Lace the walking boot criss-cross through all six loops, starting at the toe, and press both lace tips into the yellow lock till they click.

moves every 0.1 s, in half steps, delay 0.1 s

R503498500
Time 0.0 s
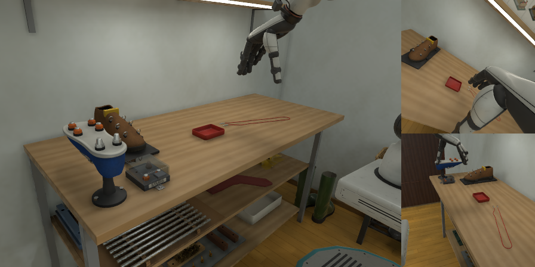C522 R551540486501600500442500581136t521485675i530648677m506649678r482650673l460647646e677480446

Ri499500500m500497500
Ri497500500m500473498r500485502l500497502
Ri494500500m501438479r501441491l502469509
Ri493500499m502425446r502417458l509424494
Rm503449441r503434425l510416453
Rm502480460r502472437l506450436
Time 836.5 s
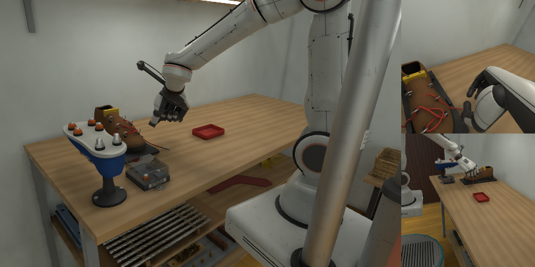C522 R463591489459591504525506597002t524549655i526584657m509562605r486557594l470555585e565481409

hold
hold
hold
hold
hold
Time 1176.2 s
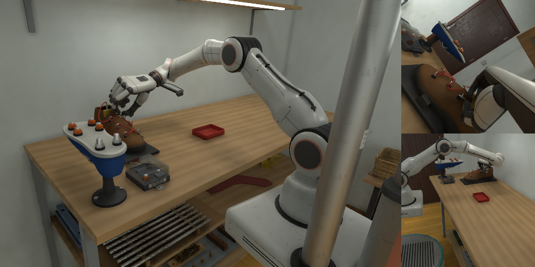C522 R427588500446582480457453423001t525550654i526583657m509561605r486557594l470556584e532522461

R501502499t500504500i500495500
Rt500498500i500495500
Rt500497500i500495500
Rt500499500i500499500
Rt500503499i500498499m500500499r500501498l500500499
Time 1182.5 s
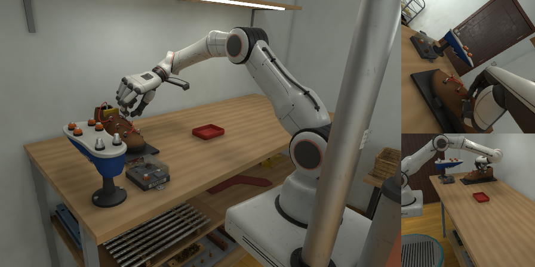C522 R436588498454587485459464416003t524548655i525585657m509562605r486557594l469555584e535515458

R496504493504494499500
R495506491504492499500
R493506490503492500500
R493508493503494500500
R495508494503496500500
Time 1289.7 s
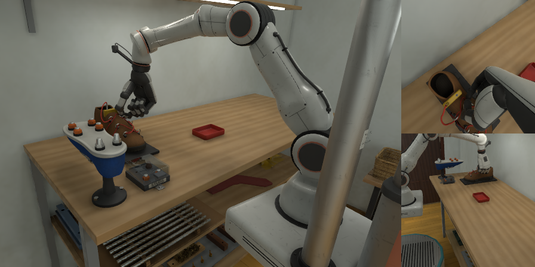C522 R431589498457578454531561573000t524553655i527576656m509562595r486559586l470557577e533501437

Rt500497500i499503500
Rt500495500i499507500m500500502r500500501l500500501
Rt500495499i499508500m500499505r500498504l500499502
Rt500497499m500498505r500498505l501498504
Rm500499505r500498504l501498504
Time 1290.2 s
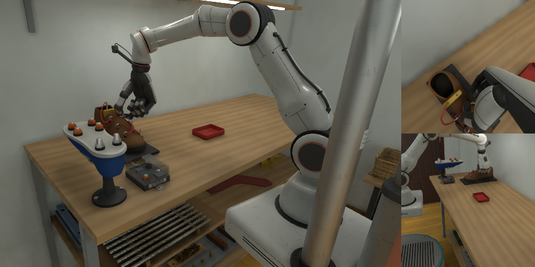C522 R431589498457578454531561573005t524547654i526586656m509561600r486557589l469556580e533501437

Rm500500503r500500503l501500502
Rm500500503r500500503l500500502
Rm500501503
Rl500500502
hold
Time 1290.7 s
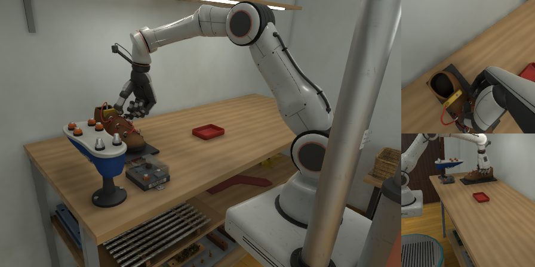C522 R431589498457578454531561573006t524546654i525587656m509561604r486557593l469555584e533501437

hold
hold
hold
hold
hold
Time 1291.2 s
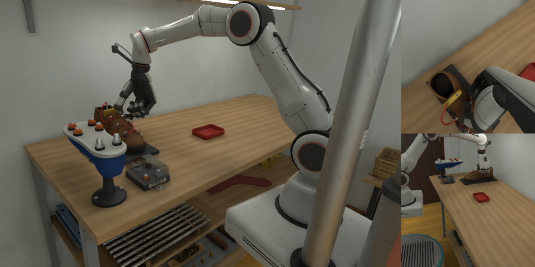C522 R431589498457578454531561573006t524546654i525587656m509561605r486557594l469555584e533501437

hold
R504494502
R507490505
R511484509498494504500
R514484512495488510500
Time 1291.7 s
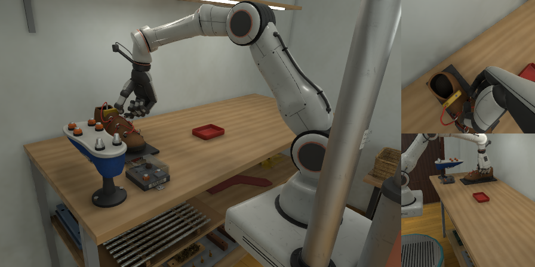C522 R432587499457577453529561573006t524546654i525587656m509561605r486557594l469555584e534500437

R516488515494478517500
R516494515493470525500
R515498513494464529500
R514498512497464532500
R514498512500464535500
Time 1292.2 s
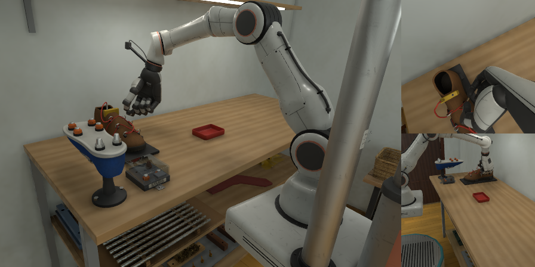C522 R435586501457564437493568573006t524547654i525587656m509561605r486557594l469555584e539500442

R514500512504466537500
R511502509509468540500
R510506505512470540500
R507510502518474541500
R504512499522478539500
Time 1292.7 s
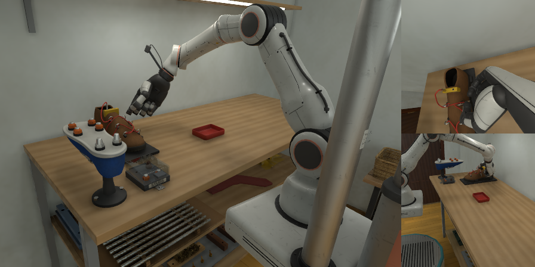C522 R437587503458556429449550570006t524547654i525587656m509561605r486557594l469555584e543501447

R504512496526480538500
R506512495528484537500
R506514495530488533500
R505512493531492528500
R503508494524496521500
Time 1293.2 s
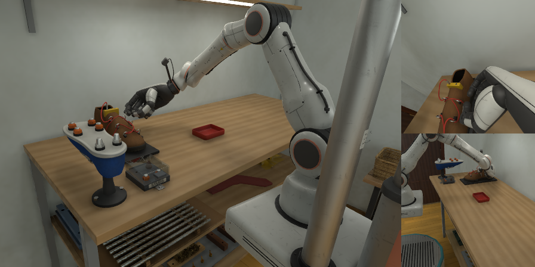C522 R437591502450561438428511568006t524547654i525587656m509561605r486557594l469555584e546499447

R504504496516498515500
R503502497
R501500499501500501500
hold
hold
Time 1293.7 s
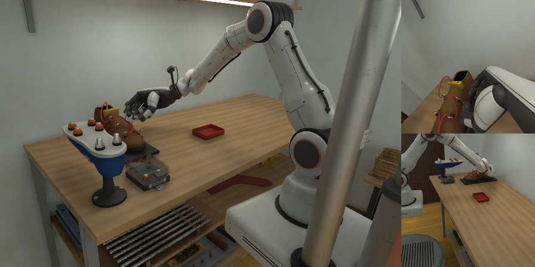C522 R437592502447562442427501568006t524547654i525587656m509561605r486557594l469555584e547499447

hold
hold
hold
R501496499
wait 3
R500500497501502501500t500501500
R497502494504502502500t500503499i500497499m500500497r500501497l501501498
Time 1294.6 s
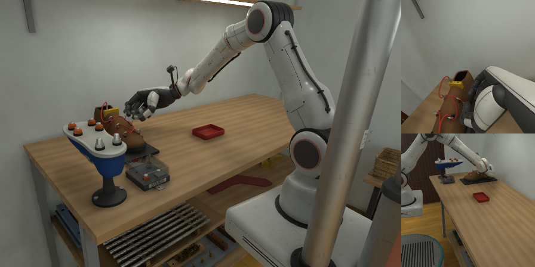C522 R437592502447562442427501568006t524547654i525587656m509561605r486557594l469555584e547499447

R495502491508504503500t500501500i499500500m500500501r500501500l501500500
R495504488511504503500t500502499i500498499m500500499r500500499l501500499
R495506488511504503500t500500501i500499501m500501502r500500502l500500501
R493506490510504502500t500501500i500499500m500501501r500500501
R495506491t500503499i500497499m500500497r500501497l500501497
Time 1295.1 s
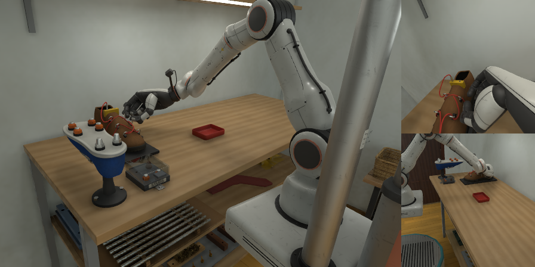C522 R435593500444565449429494570003t524549654i525585656m509562604r486557593l470555584e547497443

R496504493t500500501i500499500m500500501r500500501l500500501
R497502497t500499501i500500501
R499502496
R500500497501500501500
hold
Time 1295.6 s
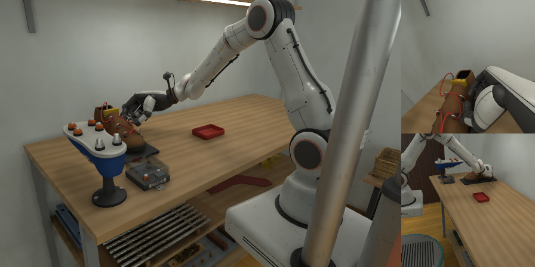C522 R434595499443566450430493571003t524549655i525584657m509562605r486557594l469555585e546497443

hold
hold
hold
hold
hold
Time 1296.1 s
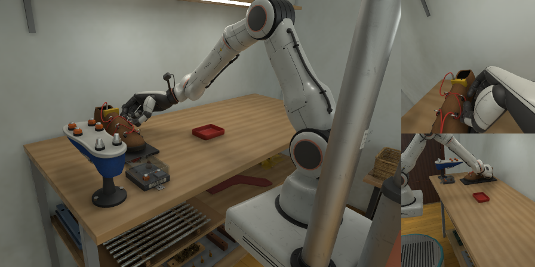C522 R434595499443566451430492571003t524549655i525584657m509562605r486557594l469555585e546497443

Ri500500499
hold
hold
hold
hold
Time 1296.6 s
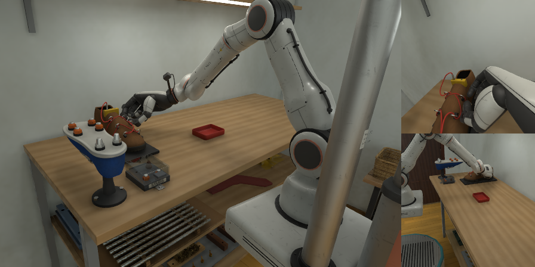C522 R434595499443566451430492571003t524549655i525585656m509562605r486557594l469555585e546497443

hold
hold
Ri499500501
hold
hold
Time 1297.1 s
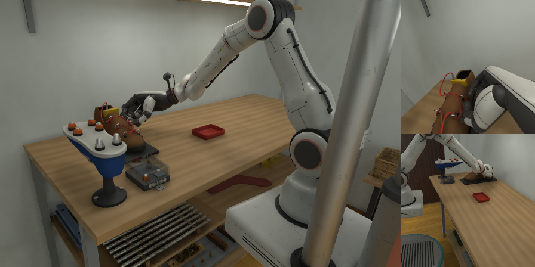C522 R434595499443566451430492571003t524549655i525585657m509562605r486557594l469555585e546497443

hold
hold
hold
Ri500499500
hold
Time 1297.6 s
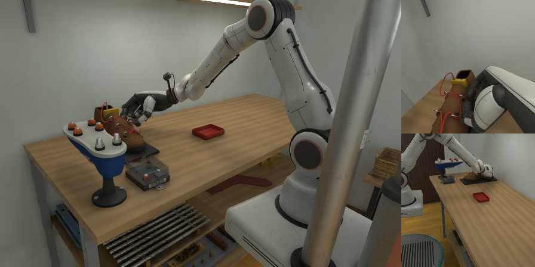C522 R434595499443566451430492571003t524549655i525585657m509562605r486557594l469555585e546497443

hold
hold
Ri500499499
hold
hold
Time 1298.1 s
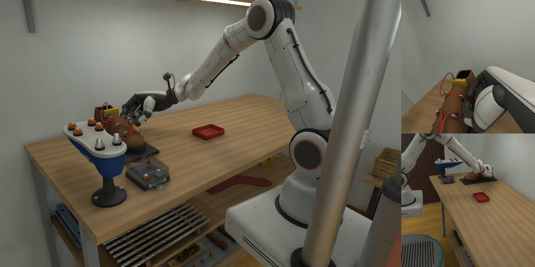C522 R434595499443566451430492571003t524549655i525585657m509562605r486557594l469555585e546497443

hold
hold
hold
hold
hold
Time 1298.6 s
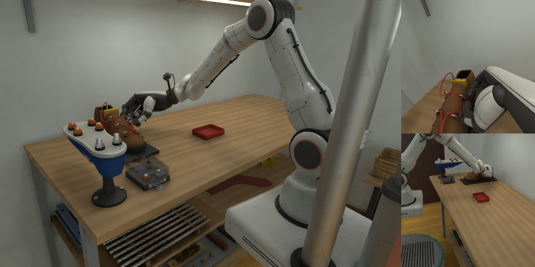C522 R434595499443566451430492571003t524549655i525585657m509562605r486557594l469555585e546497443

hold
hold
hold
hold
hold
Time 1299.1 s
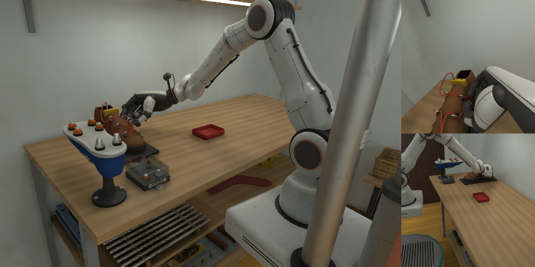C522 R434595499443566451430492571003t524549655i525585657m509562605r486557594l469555585e546497443

hold
hold
hold
hold
hold
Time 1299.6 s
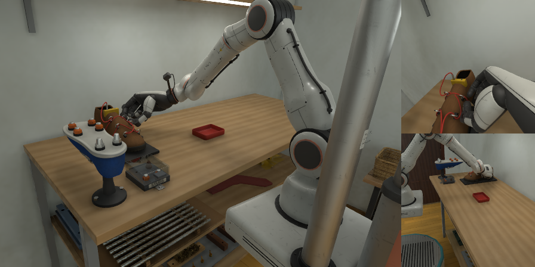C522 R434595499443566451430492571003t524549655i525585657m509562605r486557594l469555585e546497443

hold
Ri500499500
hold
hold
hold
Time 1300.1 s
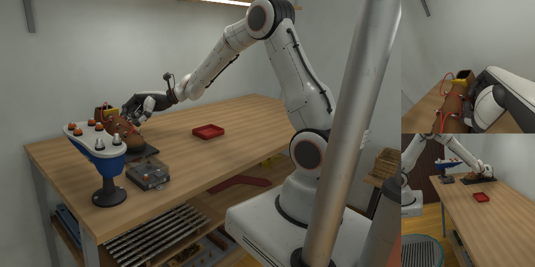C522 R434595499443566451430492571003t524549655i525585657m509562605r486557594l469555585e546497443

hold
hold
hold
hold
hold
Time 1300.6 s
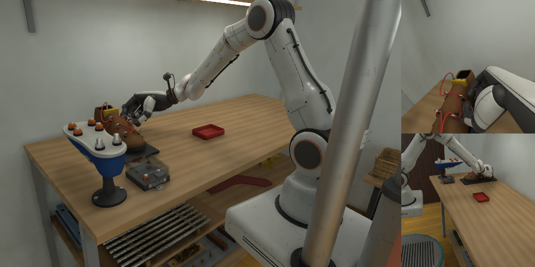C522 R434595499443566451430492571003t524549655i525585657m509562605r486557594l469555585e546497443

hold
hold
hold
hold
hold
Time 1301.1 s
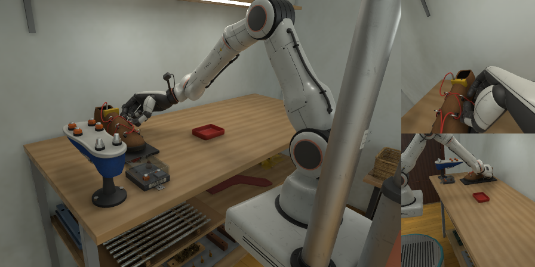C522 R434595499443566451430492571003t524549655i525585657m509562605r486557594l469555585e546497443

hold
hold
hold
hold
hold
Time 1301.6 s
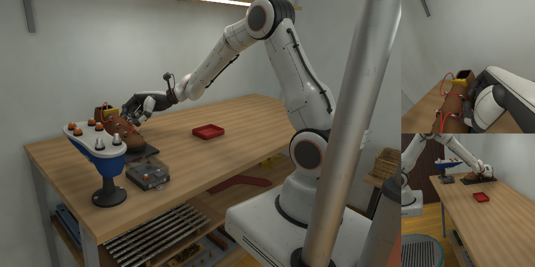C522 R434595499443566451430492571003t524549655i525585657m509562605r486557594l469555585e546497443

Ri500499499
hold
hold
hold
hold
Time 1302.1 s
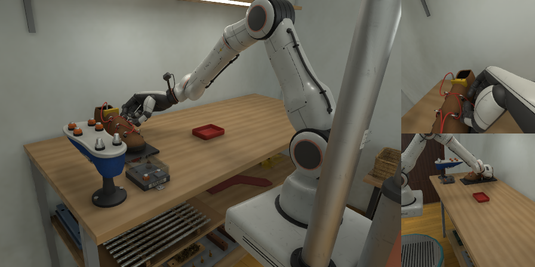C522 R434595499443566451430492571003t524549655i525584656m509562605r486557594l469555585e546497443

hold
hold
hold
hold
Ri500499500
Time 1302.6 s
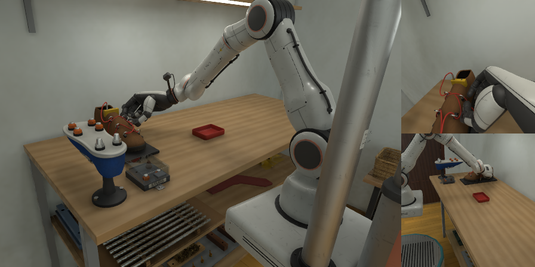C522 R434595499443566451430492571003t524549655i525584656m509562605r486557594l469555585e546497443

hold
hold
hold
hold
hold
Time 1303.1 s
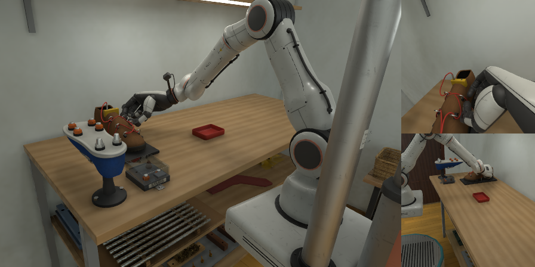C522 R434595499443566451430492571003t524549655i525584656m509562605r486557594l469555585e546497443

Ri500500501
hold
hold
hold
hold
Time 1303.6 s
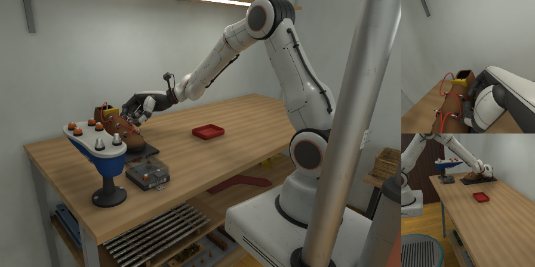C522 R434595499443566451430492571003t524549655i525584657m509562605r486557594l469555585e546497443

hold
Ri500500499
hold
hold
hold
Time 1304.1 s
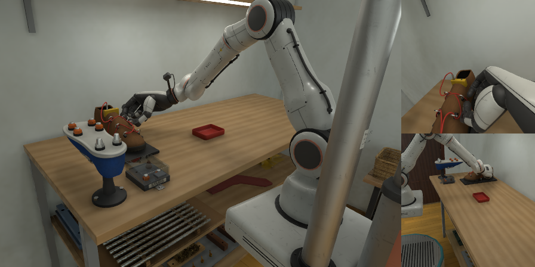C522 R434595499443566451430492571003t524549655i525585656m509562605r486557594l469555585e546497443

hold
hold
hold
hold
hold
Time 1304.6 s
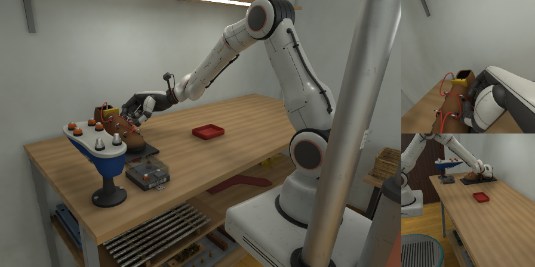C522 R434595499443566451430492571003t524549655i525585656m509562605r486557594l469555585e546497443

hold
hold
R504494502t500498500i499502500
R507492505
R511496509497500500500
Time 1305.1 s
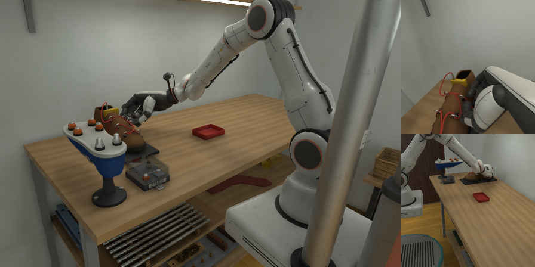C522 R434594500443566451430492571005t524547655i525586656m509562606r486557594l469555585e546497443

R512504511492500500500
R512514513487500498500
R511522515486498499500
R509528513484498501500
R507528510484500501500
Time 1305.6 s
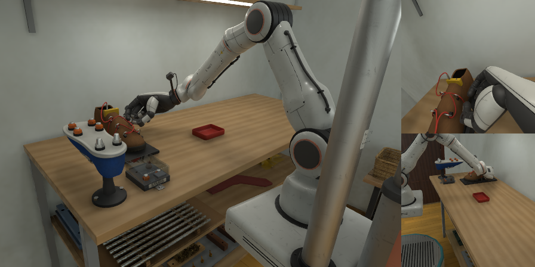C522 R436598503444561444429499571006t524547655i525587656m509562606r486557594l469555585e545501449

R504524504489500499500
R500520500494500500500
R499514499
R500508497
R500502497
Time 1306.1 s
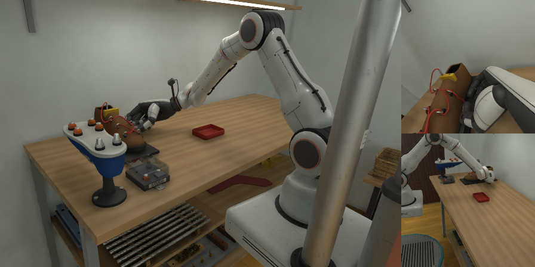C522 R436604503444557440429505570006t524547655i525587656m509562606r486557594l469555585e543505453

hold
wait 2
R501498499t500502500i500499500r500500499l501500499
R500500497t501505499i501497499m500500496r500500496l501501497
R499502496t500502500i500499500m499500500r500500499l501500500
R497504494500498503500t500499500r500500501l500500501
